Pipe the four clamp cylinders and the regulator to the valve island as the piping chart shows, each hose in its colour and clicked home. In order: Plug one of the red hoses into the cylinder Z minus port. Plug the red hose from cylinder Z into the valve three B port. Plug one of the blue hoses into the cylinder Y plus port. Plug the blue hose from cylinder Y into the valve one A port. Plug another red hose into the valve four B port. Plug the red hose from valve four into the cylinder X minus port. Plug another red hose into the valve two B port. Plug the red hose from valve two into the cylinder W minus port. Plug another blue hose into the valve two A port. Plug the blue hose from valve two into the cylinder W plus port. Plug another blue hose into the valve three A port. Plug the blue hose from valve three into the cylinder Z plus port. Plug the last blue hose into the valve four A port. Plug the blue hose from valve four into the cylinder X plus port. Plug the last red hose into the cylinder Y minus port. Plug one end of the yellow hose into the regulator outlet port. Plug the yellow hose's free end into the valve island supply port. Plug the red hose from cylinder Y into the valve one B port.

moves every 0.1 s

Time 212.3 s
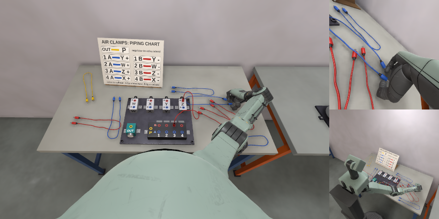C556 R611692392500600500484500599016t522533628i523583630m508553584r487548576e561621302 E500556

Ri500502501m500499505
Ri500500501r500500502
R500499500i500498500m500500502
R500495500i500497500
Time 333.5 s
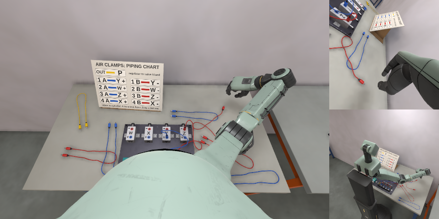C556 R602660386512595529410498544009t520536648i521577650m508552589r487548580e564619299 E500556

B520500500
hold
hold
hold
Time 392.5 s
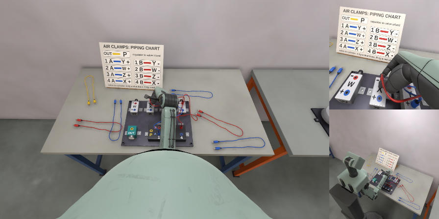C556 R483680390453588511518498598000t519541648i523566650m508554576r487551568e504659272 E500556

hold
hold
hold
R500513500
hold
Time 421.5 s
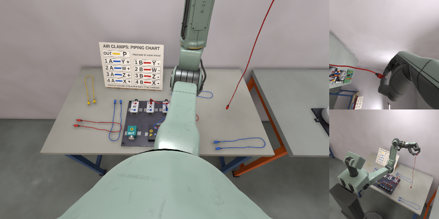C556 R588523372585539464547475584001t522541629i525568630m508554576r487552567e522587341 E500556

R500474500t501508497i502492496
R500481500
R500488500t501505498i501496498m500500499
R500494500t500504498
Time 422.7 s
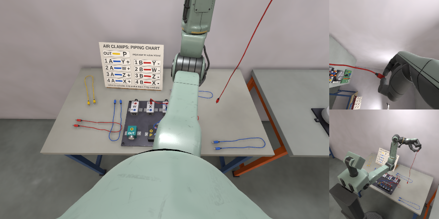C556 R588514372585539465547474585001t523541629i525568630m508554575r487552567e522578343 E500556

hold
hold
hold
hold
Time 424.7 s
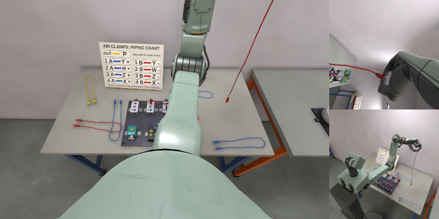C556 R588514372585539465547474585001t523541629i525568630m508554576r487552567e522578343 E500556

hold
hold
hold
hold
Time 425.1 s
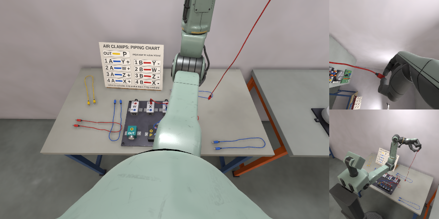C556 R588514372585539465547474585001t523541629i525568630m508554576r487552567e522578343 E500556

hold
hold
hold
hold
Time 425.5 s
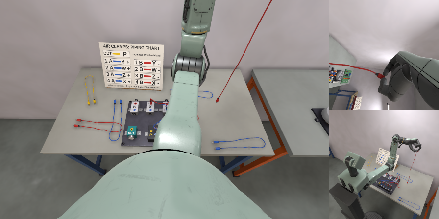C556 R588514372585539465547474585001t523541629i525568630m508554576r487552567e522578343 E500556

hold
hold
hold
hold
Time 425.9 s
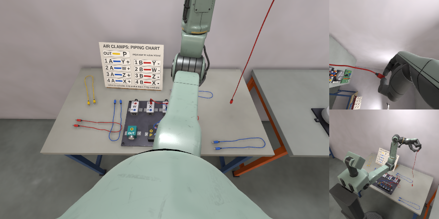C556 R588514372585539465547474585001t523541629i525568630m508554576r487552567e522578343 E500556

hold
hold
hold
hold
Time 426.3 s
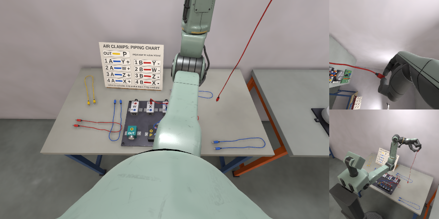C556 R588514372585539465547474585001t523541629i525568630m508554576r487552567e522578343 E500556

hold
hold
hold
hold
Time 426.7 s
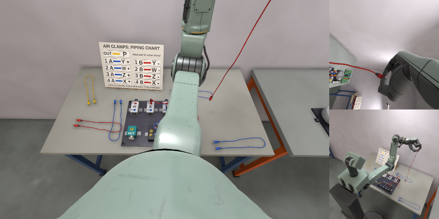C556 R588514372585539465547474585001t523541629i525568630m508554576r487552567e522578343 E500556

hold
hold
hold
hold
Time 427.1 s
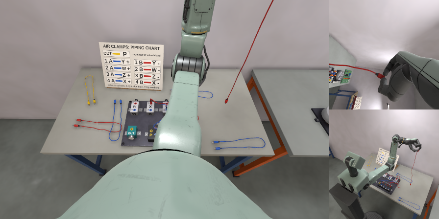C556 R588514372585539465547474585001t523541629i525568630m508554576r487552567e522578343 E500556

hold
hold
hold
hold
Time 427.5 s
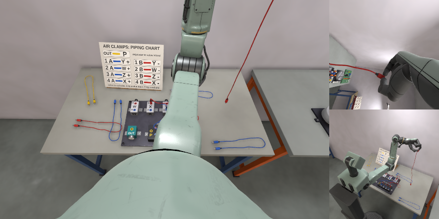C556 R588514372585539465547474585001t523541629i525568630m508554576r487552567e522578343 E500556

hold
hold
hold
hold
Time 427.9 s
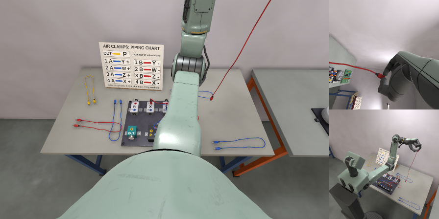C556 R588514372585539465547474585001t523541629i525568630m508554576r487552567e522578343 E500556

hold
hold
Ri500497498
hold
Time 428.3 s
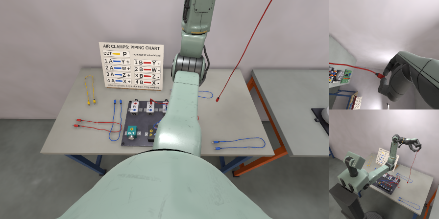C556 R588514372585539465547474585001t523541629i525568630m508554576r487552567e522578343 E500556

hold
hold
hold
hold
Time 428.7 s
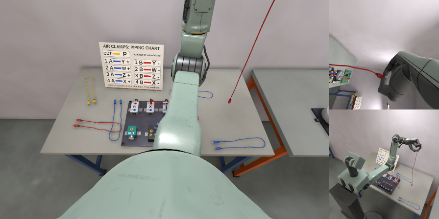C556 R588514372585539465547474585001t523541629i524568630m508554576r487552567e522578343 E500556

hold
hold
hold
R501500500
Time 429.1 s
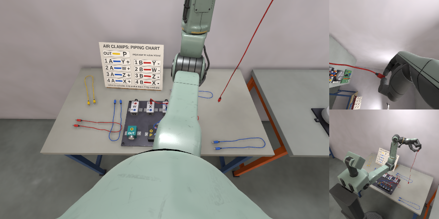C556 R588514372585539465547474585001t523541629i524568630m508554576r487552567e522578343 E500556

R504500498
R512501495500501500500
R520503492
R524509490
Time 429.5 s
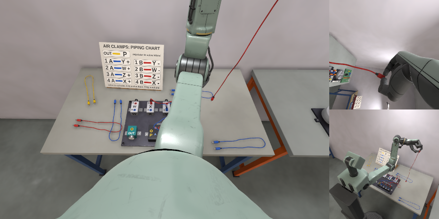C556 R592515371585539464547474584001t523541629i525568630m508554576r487552567e527579342 E500556

R525515490
R523521490
R521526491
R520529492
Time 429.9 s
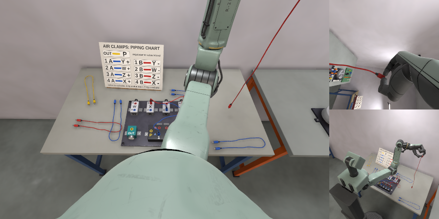C556 R602522366585539464547474584001t523541629i524568630m508554576r487552567e534588338 E500556

R520531491
R519531490
R516530490
R511528490501499501500
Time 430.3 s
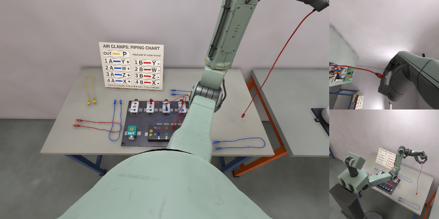C556 R612538362585539464547474584001t523541629i524568630m508554576r487552567e539601331 E500556

R507527491
R501526491500499500500
R495527491500499500500
R491529492500499502500
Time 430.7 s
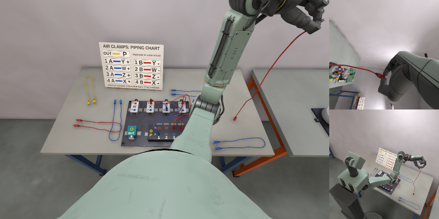C556 R613550358585539466546474585001t523541629i524568630m508554576r487552567e539612324 E500556

R488531493500498503500
R481532494500498503500t501506497i501496498
R473534494500498503500
R463535494500498503500
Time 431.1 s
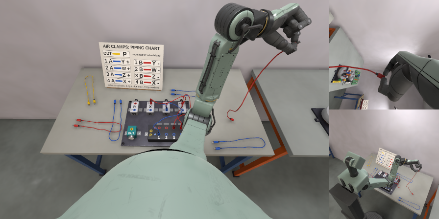C556 R604565355585543470543475587001t523542629i525568630m508554576r487552567e533624318 E500556

R456536494500497504500i501494498
R452536493500497504500t501507496i501493497
R452536492499497504500t501508496
R453535494499496505500t501510495i501492495
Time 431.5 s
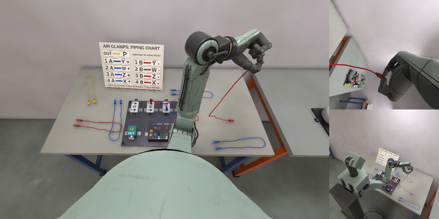C556 R584581352585547475540477589000t523542628i525568631m508554576r487552567e519638309 E500556

R454535497500495506500i502491495
R457535502500493507500
R460534506499491509500
R464533511498489511500
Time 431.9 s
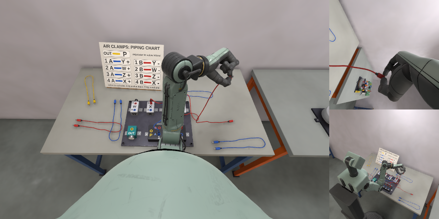C556 R565597353582555484531481593000t523542628i525568631m508554576r487552567e508646299 E500556

R469532516498488512500
R477532519498488513500
R486533521498489512500
R497534521498490510500
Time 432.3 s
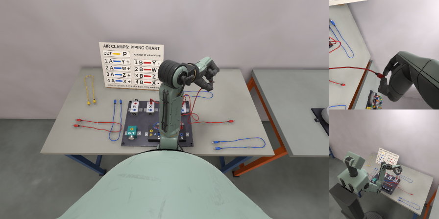C556 R554610360574567495518487597000t523542628i525568631m508554576r487552567e507649294 E500556

R505536522498491509500
R514537523498492508500
R521538523499493507500
R525539522499494506500
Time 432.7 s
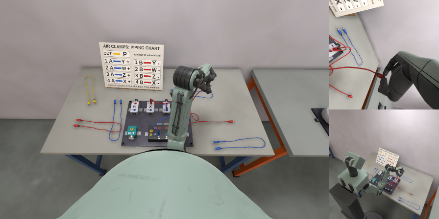C556 R558629371565576501506493600000t523542628i525568631m508554576r487552567e512652288 E500556

R527539520499495505500
R528539517499495505500
R530539514499495504500
R532540511500495504500
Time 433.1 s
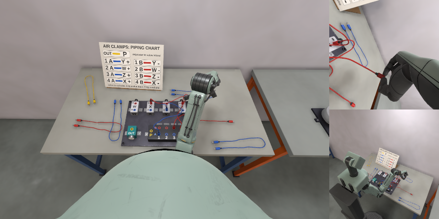C556 R570647379559580503500497600000t523542628i525568631m508554576r487552567e518653284 E500556

R533541509500495504500
R534541508499496503500
R535540508499496503500
R535540508500496503500
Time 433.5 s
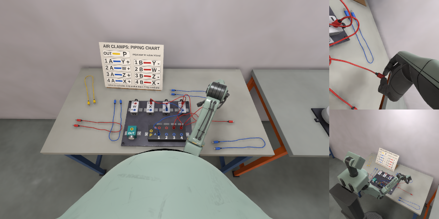C556 R585665383554584504494499600000t523542628i525568631m508554576r487552567e523653282 E500556

R534540507500496503500
R533538507499497502500
R532535506499498502500
R530533505500498502500
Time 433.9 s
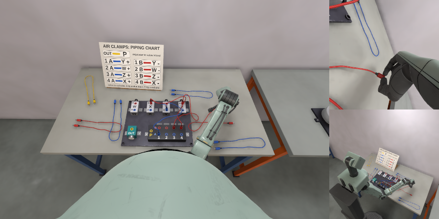C556 R599682386550586505489501599000t523542628i525568631m508554576r487552567e530650284 E500556

R528529505
R522525503501499500500
R517520502
R511516501
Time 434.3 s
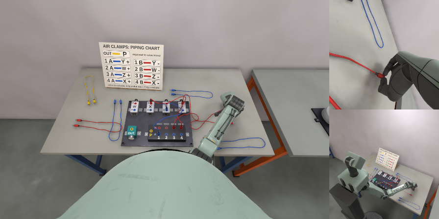C556 R608694387549587506488500599000t523542628i525568631m508554576r487552567e536647287 E500556

R507511501
R503507501t501508496
R501504500t501505498i500494497m500500499
Rt501504499i500495498
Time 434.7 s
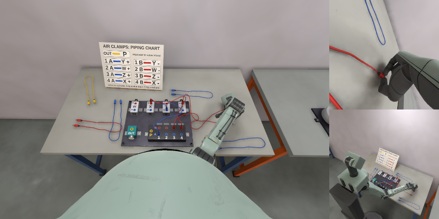C556 R610697388550587506488500599000t522542628i525568631m508554576r487552567e537646287 E500556

hold
hold
Ri501496497
Rt501503499i501497498
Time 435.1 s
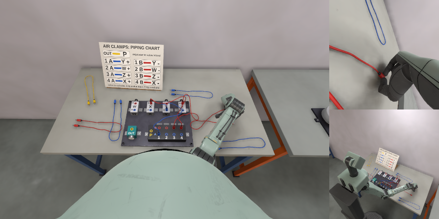C556 R610698388550587506488500599000t522542629i524568631m508554575r487552567e537647287 E500556

Rt500501499i500499499
Rt500499500i500500501
Ri500501500
Rt500499500
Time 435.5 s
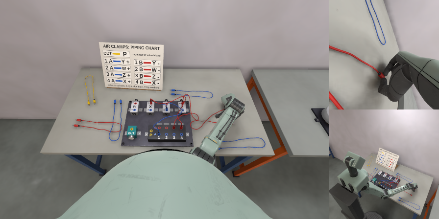C556 R610698388550587506488500599001t522541629i525568631m508554575r487552567e537647287 E500556

Rt500498500i500502500
Rt500496500i499504500
Rt500493500i499508500m500499504r500498504
Rt500493500i499509500m500498508r500497507
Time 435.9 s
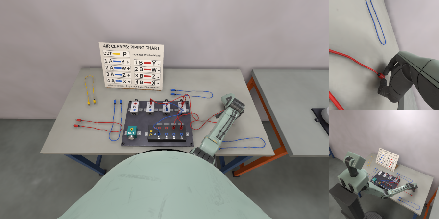C556 R610698388550587506488500599007t522537629i524573631m508554576r487552568e537647287 E500556

Rt500496500m500498509r500497509
Rt500499500m500499509r500498507
Rm500500507r500500505
Rr500500503
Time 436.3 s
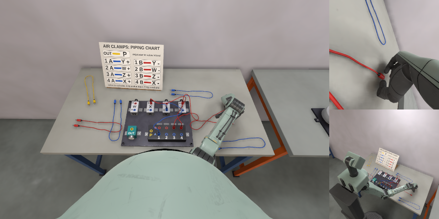C556 R610698388550587506488500599013t522533629i523579631m508552587r487548577e537647287 E500556

Rm500501502r500500502
hold
Rr500500501
R500499500
R500495500
R500490500
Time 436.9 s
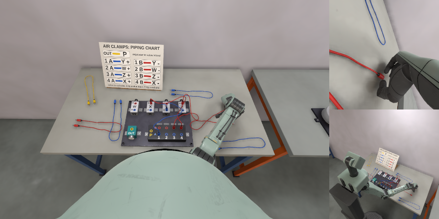C556 R610697388550587506488500599013t522533629i523579631m508553589r487548580e537647287 E500556

R503482500
R506477501
R510475502
R511477501
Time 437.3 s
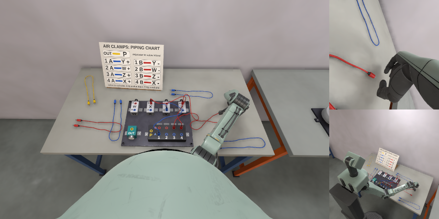C556 R613688388550587506488500599013t522533629i523579631m508553589r487548580e539645288 E500556

R509481501
R506489501
R503494501
hold
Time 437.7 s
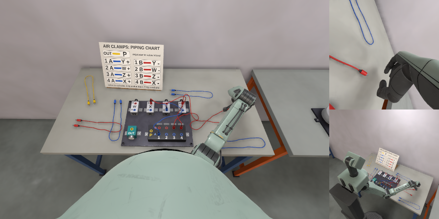C556 R616682389550587506488500599013t522533629i523579631m508553589r487548580e541643290 E500556

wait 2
Rt500497505i498505506
Rt500485515i496519516
Rt501470520i496535518
Rt501464515i499535511
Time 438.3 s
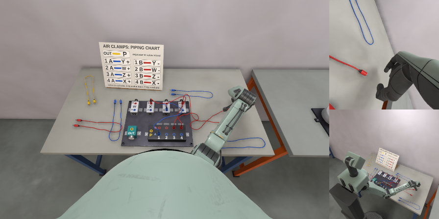C556 R616682389550587506488500599028t522525639i520592643m508553589r487548580e541643290 E500556

Rt499468504i501526501
Rt497482498i501511498
hold
Rt498497499
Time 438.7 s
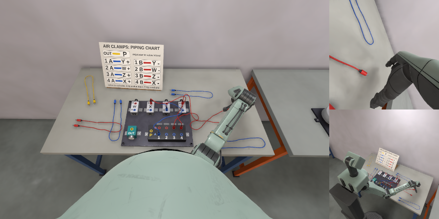C556 R616682389550587506488500599081t521488648i520624649m508553589r487548580e541643290 E500556

hold
Rt499507501i499493501
R499498499500498501500t500511501i500490501
R497497499500496503500t500514501i500488501
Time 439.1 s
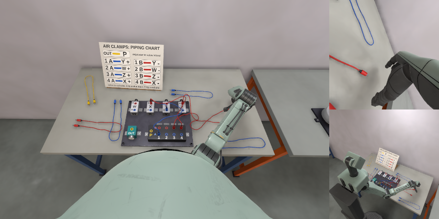C556 R615681388548587507486500599070t520496648i520616650m508553589r487548580e541643290 E500556

R496495499500494505500t500512500i500489500
R495494498499492506500t500511500i500489500
R494492498499490507500t500511500i500489500
R493492498499490508500t500511500i500489500
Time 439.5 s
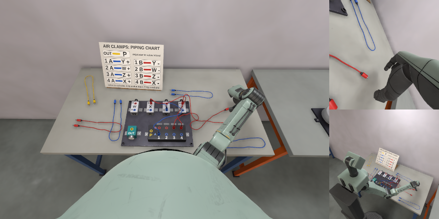C556 R613679388540591511475499597051t520508648i520604650m508553589r487548580e545641290 E500556

R494493498499491508500t500512500i500489500
R495494498499492507500t500511500i500489500
R496495500499494506500t500510500i500489500
R497498500499496504500t500509500i500489500
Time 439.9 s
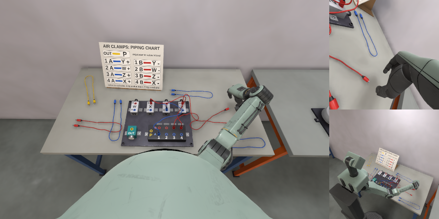C556 R609677388529595514463497593029t520523649i520589650m508553589r487548580e550637292 E500556

Rt500509500i501489500
Rt500509500i501490500
Rt500509500i500496500
Rt500503500i500496500
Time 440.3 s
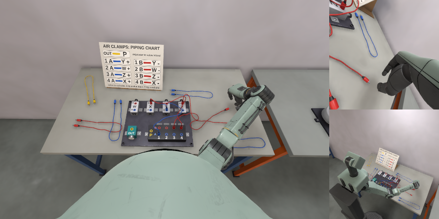C556 R609676388528595514462497592013t520533649i521579650m508553589r487548580e551637293 E500556

Rt500503500
hold
Rt500499500i500501500
Rt499500500i499500500
R500500500500500499500i500501500
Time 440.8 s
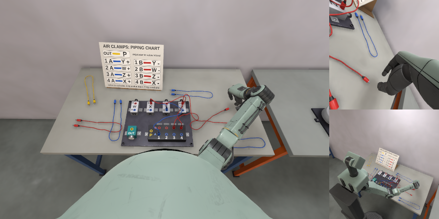C556 R609676388528595514462497592012t519533649i520578650m508553589r487548580e550637292 E500556

R498503499501500497500t500503499i500497499
R496507498503500493500t501510498i501490498m500500498r500500498
R494511498505500488500t502516496i503485496m500500496r500500496
R492515497506501484500t501516496i502486496
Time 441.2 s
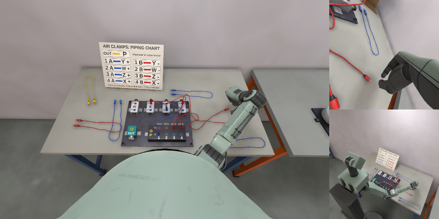C556 R608679387538591518462497592000t520542647i522569648m508553587r487548578e545642289 E500556

R489519496508501480500t499493502i498508502m500500502r500500502
R489521495509501477500t499488503m500500503
R490522495509501477500i498511503
R492521496509500479500m500500501
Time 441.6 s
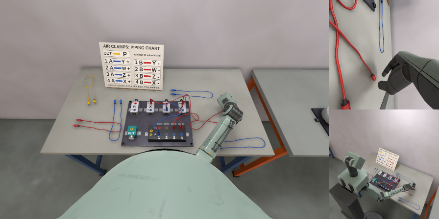C556 R605688385567568529462498593009t520536648i521576650m508553589r487548580e530653277 E500556

R493520497507500482500
R495519498506500486500i500501500
R497516499504500491500
R499512499502500494500
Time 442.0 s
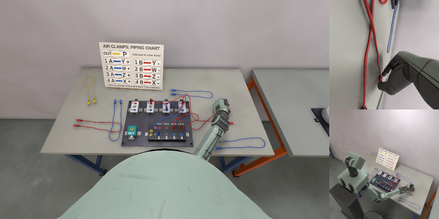C556 R604695385578553533462498593010t520535648i521576650m508553589r487548580e522657270 E500556

R499508500501500496500
R499505500501500498500
hold
R500503500
